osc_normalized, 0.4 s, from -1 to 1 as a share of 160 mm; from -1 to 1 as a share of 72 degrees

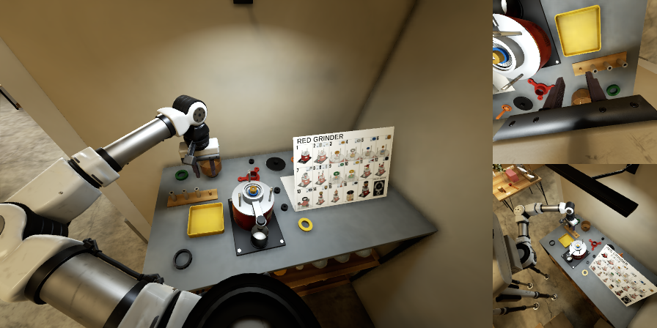R 648 169 205, 0 -1 -100, -26 97 -1, 40. Base. Head 4 44. Camera 252 5 632, 72 5 -69, 6 -100 0

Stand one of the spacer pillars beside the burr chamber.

[0.227, 0.342, -0.336, 0.001, 0.006, 0.002, 0.27, 0.000, 0.000, 0.000, 0.000, 0.000]
